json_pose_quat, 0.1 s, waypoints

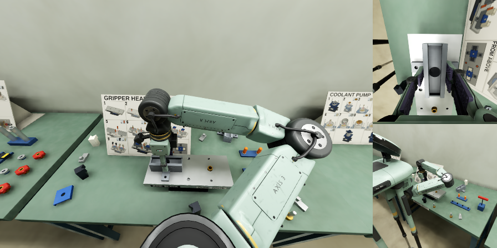R 502 85 123, 0 0 -100, 100 0 0, 43. Base. Head 1 41. Camera 241 2 538, 76 2 -65, 2 -100 0
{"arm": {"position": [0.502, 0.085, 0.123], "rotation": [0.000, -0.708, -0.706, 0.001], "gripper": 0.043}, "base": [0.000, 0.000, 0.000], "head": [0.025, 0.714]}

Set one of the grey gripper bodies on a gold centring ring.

{"arm": {"position": [0.503, 0.085, 0.117], "rotation": [0.002, -0.707, -0.707, -0.002], "gripper": 0.034}, "head": [0.041, 0.714]}
